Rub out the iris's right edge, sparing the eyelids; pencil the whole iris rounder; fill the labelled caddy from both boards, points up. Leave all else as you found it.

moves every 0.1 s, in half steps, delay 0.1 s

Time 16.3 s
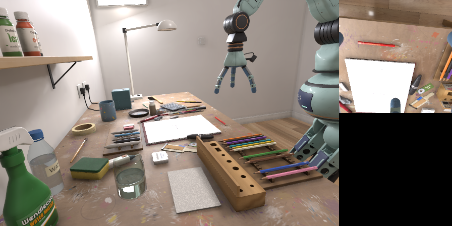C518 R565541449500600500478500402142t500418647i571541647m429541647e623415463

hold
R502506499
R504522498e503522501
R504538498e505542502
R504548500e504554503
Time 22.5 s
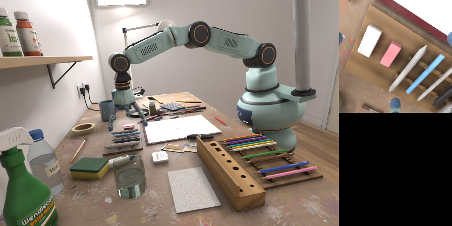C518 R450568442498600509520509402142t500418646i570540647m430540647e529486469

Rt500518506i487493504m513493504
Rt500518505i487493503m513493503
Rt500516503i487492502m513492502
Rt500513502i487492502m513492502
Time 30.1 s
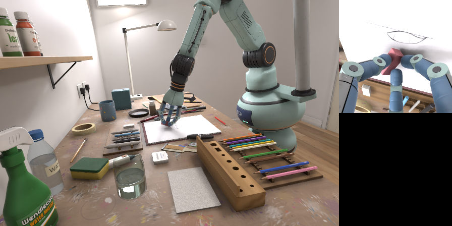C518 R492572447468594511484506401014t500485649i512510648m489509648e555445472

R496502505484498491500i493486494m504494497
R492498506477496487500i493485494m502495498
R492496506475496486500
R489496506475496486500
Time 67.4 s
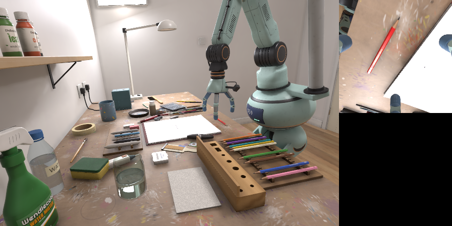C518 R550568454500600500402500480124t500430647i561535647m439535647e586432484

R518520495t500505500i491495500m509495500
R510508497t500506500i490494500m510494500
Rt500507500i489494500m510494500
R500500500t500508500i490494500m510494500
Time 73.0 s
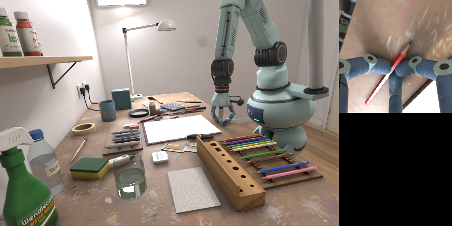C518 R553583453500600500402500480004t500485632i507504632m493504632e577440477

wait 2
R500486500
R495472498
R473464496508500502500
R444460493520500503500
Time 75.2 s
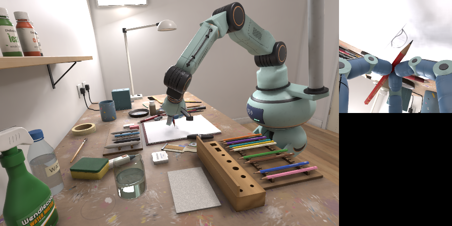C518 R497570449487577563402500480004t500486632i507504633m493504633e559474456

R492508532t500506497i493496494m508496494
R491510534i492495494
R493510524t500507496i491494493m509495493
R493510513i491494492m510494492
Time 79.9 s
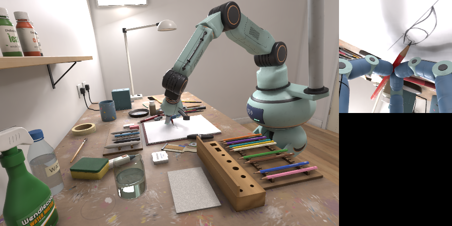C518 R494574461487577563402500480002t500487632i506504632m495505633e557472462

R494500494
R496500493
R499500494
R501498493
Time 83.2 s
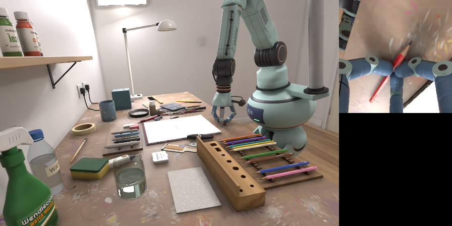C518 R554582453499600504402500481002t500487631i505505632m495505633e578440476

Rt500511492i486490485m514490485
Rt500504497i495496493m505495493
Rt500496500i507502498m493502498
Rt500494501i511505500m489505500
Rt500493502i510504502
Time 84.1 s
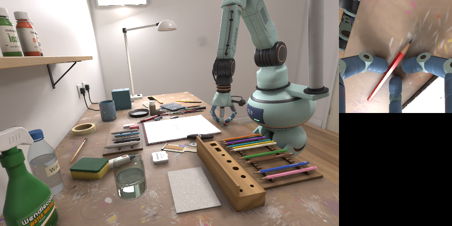C518 R554582453499600504402500481022t500481633i516509633m484509633e578440476

hold
R500486500t500489500i510506500m490506500
R498470496t500485503i514508504m486508504
R501460481500504500500t500487503i512507503
R504458457498510501500
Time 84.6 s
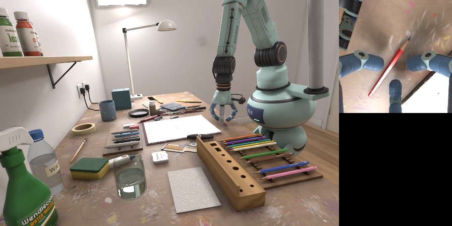C518 R554579453499600504402500481039t500472634i524513634m476514634e581438477

R507470428498516501500
R507484403498520501500
R511492388498522501500
R510492383496522502500
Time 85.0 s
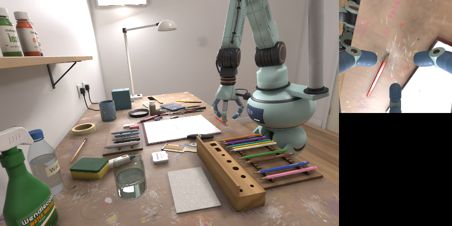C518 R555572438498600504400499492053t500465636i530517636m470517636e585437474

R512490382496522502500
R511490385496524502500
R510492383496528502500
R510492383497532504500
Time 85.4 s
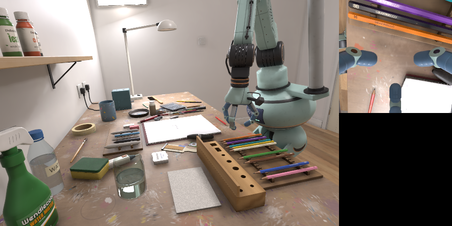C518 R558570413497600503401497510053t500465636i530517636m470517637e586442462

R510494383497540504500
R512494382499548503500
R513494384499558503500
R513496384500568504500
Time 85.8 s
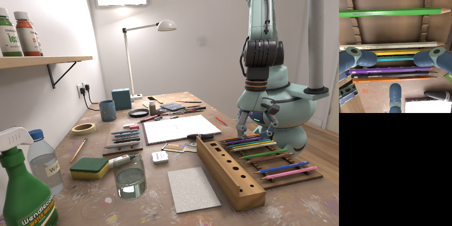C518 R560568387496600503408495539053t500465636i530517636m470517637e588452448

R511498390502576504500
R511500401502578504500
R509500416502574504500
R507500428502568504500
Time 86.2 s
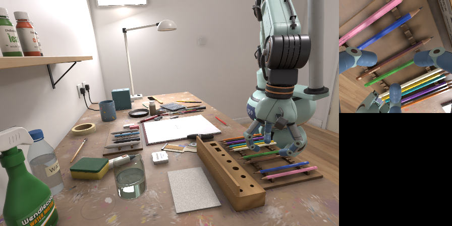C518 R563567363496600508443491582053t500465636i530517636m470517637e591468433

R505500450500550504500
R505500470499530503500
R501498486498514501500
hold
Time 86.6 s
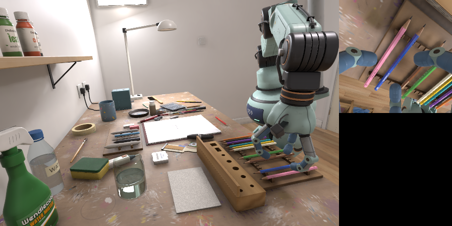C518 R564567352498599510478489597053t500465636i530517636m470517637e593483425

hold
hold
Rt500509500i496498502m504498502
Rt500506502
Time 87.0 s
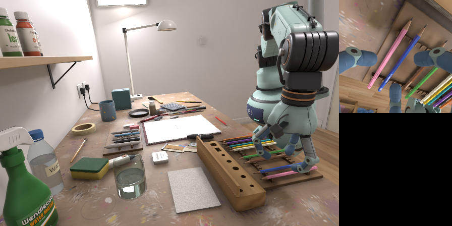C518 R564567351498599510480490597053t500465636i530517636m470517637e593483424

Rt500506503
Rt500504504i496498502m504498502
Rt500505503i496498502m504498502
Rt500507501
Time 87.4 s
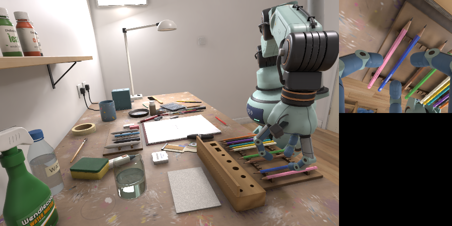C518 R564567351498599510480490597041t500474640i526515639m474515639e593483424

Rt500510498i496498501m504498501
Rt500510497i496498501m504498501
Rt500507500i496498501m504498501
Rt500502503i496498501m504498501
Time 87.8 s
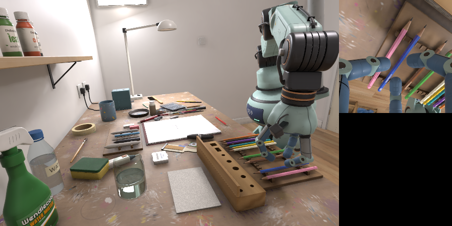C518 R564567351498599510480490597027t500485639i521512640m479513641e593483424

Rt500500504i496498501m504498501
Rt500497504i496498501m504498501
Rt500488504i504502503m495502503
Rt500490503i506503503m493503503
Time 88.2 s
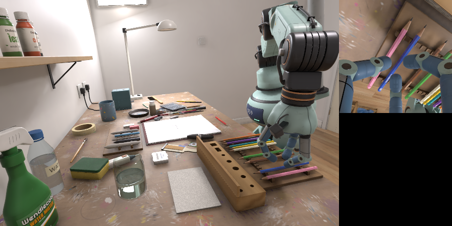C518 R564567351498599510480490597021t500484644i517510642m483510643e593483424

Rt500491502i506503503m493504503
Rt500491500i505502502m495503502
Rt500491500i504502502
Rt500491501
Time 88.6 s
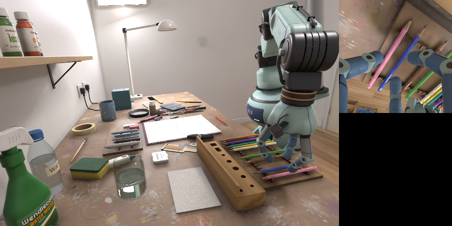C518 R564567351498599510480490597041t500471646i524514645m475514646e593483424

Rt500493500
Rt500496500
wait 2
Rt500505502i496498501m504498501
hold
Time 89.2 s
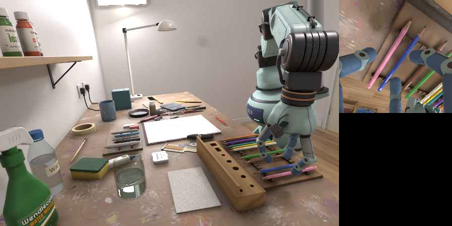C518 R564567351498599510480490597049t500463646i526515646m474515646e593483424

Rt500506501i496498501m504498501
Rt500509500i496498501m504498501
Rt500509499i496498501m504498501
Rt500510499i496498501m504498501
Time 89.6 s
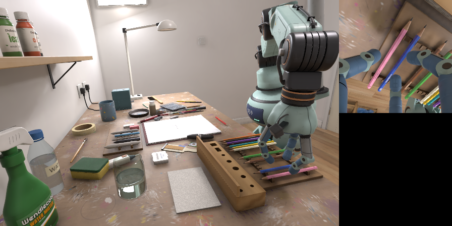C518 R564567351498599510480490597037t500470648i522513648m478513648e593483424

Rt500507499i496497500m504497500
Ri495497499m505497499
Ri494497499m506496499
Ri494497499m506497499
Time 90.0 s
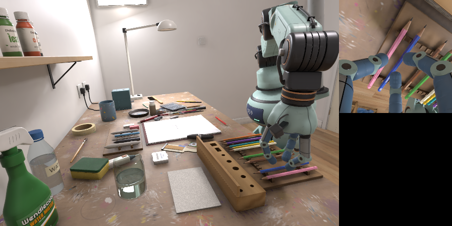C518 R564567351498599510480490597023t500480647i517510648m483510648e593483424

Ri495497499m505497499
hold
R500502500
R498510501
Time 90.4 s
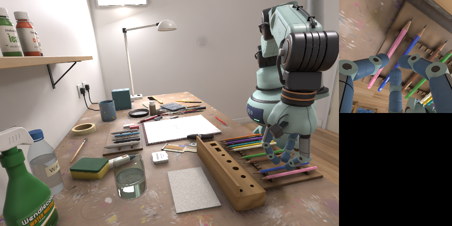C518 R564567351498599510480490597013t500481647i511506647m489506647e593483424

R497520499
R497530499
R500534500502502499500
R500526500
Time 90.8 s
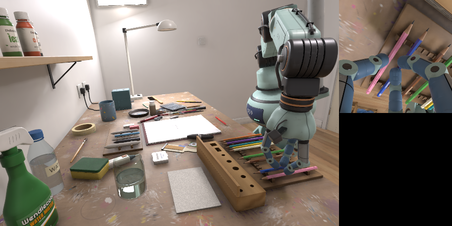C518 R564571351498599510480490597012t500481647i510506647m490506647e592485424

R500518500
hold
hold
hold
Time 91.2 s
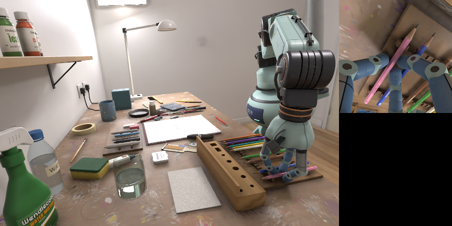C518 R564575351498599511481489597012t500481647i510506647m490506647e592488423

Rt500507500i495497499m505497499
hold
Rt500508499
Rt500510497i495496497m505496497
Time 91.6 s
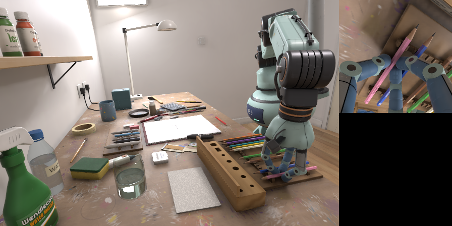C518 R564575351498599511481489597006t500484648i508505647m493505647e592488423

Rt500511497i493495496m507495496
Rt500510496i493494495m507494495
Ri493493495m507493495
Rm507492495
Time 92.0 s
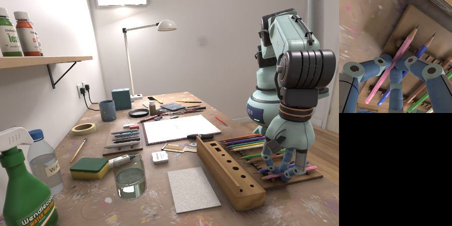C518 R564575351498599511481489597004t500486648i506505646m494505646e592488423

Ri493492495m506492495
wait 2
R500490500
R500478500497498499500
R494460501488494495500
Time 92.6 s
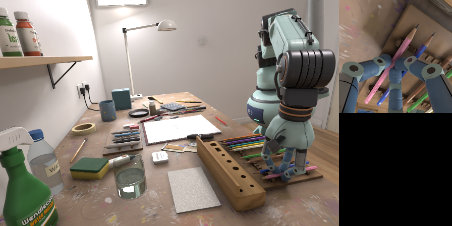C518 R564574351498599511481489597003t500485648i506504646m494504646e592488423

R488450504476492490500
R482454505459490490500
R477464508446488492500
R475468509439490501500
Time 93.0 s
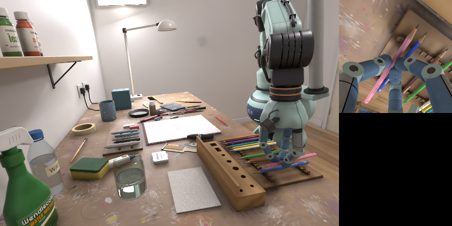C518 R562565351503600493475508596003t500485648i506504646m494504646e589472431

R474470507439496510500
R477472508446502522500
R479476507453506532500
R479476507460510544500
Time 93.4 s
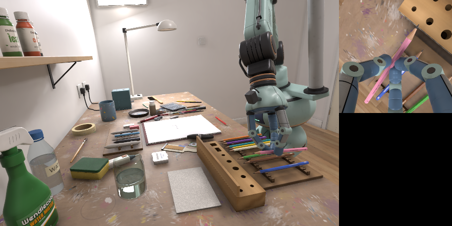C518 R556558351497587451468545583003t500485648i506504646m494504646e586454447

R474474507468514558500
R475472504476518570500
R474476507488524575500
R474480507500528577500
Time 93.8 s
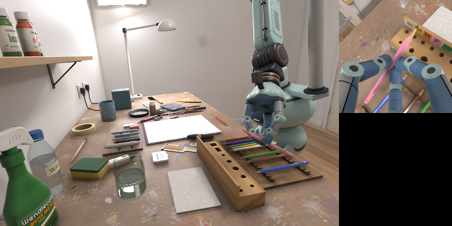C518 R550552352461564434455549574003t500485648i506504646m494504646e591448449

R477480503507532578500
R479480500511538576500
R481482499513544570500
R479490495511546560500
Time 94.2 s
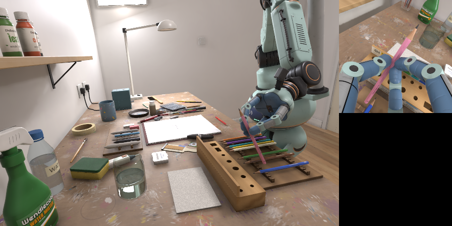C518 R543546354419531450454519587003t500485648i506504646m494504646e598457437

R473500492508544550500
R470510491504530532500
R475516491500512513500
R483512493
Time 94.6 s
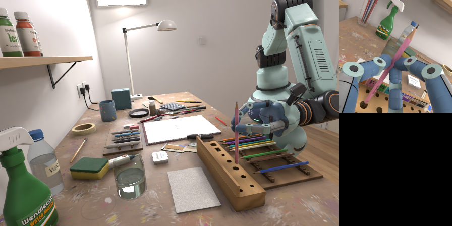C518 R537544354402502478478500598003t500485648i506504646m494504646e601477424

hold
hold
hold
hold
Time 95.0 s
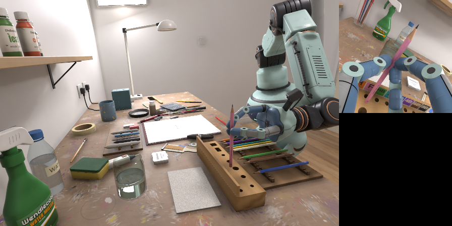C518 R534546353402500479479500598003t500485648i506504646m494504646e600480423

R496500497
R492502498
R489502497
R489502497
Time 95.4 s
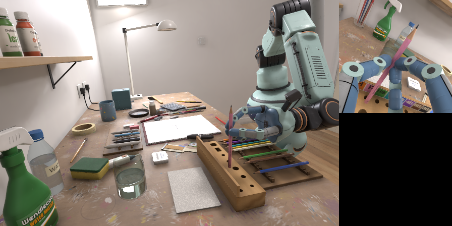C518 R533546353402500479479500598003t500485648i506504646m494504646e600480423

R491502496
R491502496
R491504496499500498500
R493506499
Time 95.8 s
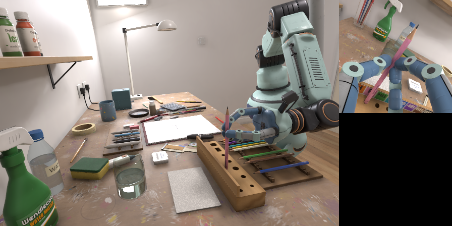C518 R531547352402500479479500598003t500485648i506504646m494504646e599482422

R496506500
R498504501
R498504501
R498506501
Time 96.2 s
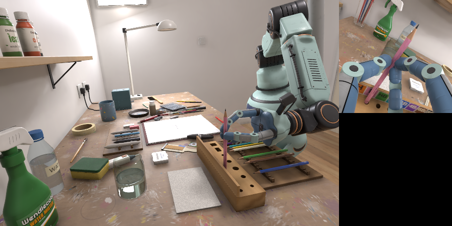C518 R530548352402501479479501598003t500485648i506504646m494504646e598483422

R500508500
R500500500
hold
hold
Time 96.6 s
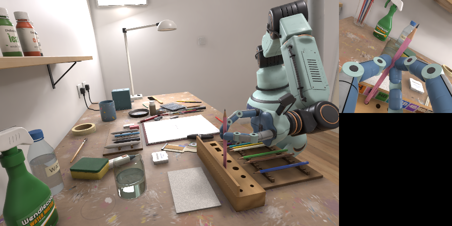C518 R530548352402501479479501598003t500485648i506503646m494503646e598483422

R500500500
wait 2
R505494502
R513490502
R518490504
R520492503
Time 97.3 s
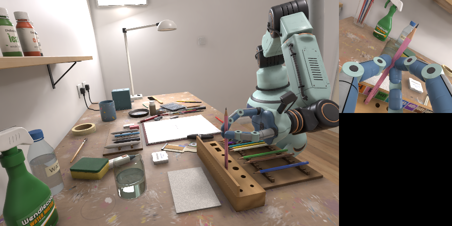C518 R531547352402501479479501598003t500485648i506503646m494503646e599481423

R514496501
hold
hold
hold
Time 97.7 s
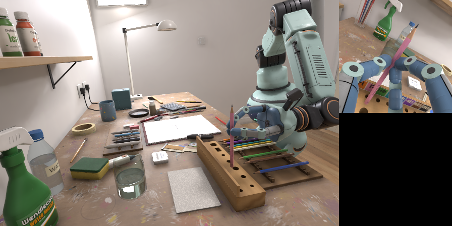C518 R534546353402501479479501598003t500485648i506503646m494503646e600480423

R497500499
R493502499501502502500
R490504498
R489504497
R489502497
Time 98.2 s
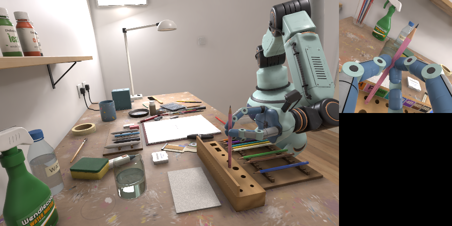C518 R533546353402500480480500598003t500485648i506503646m494503646e600481422

R489504497
R492504498498500501500
R493504499
R496506500
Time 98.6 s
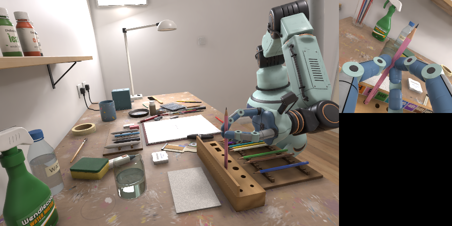C518 R531547352402500480480500598003t500485648i506503646m494503646e599483422

R496506500
R497506499
R498506501
R500506500
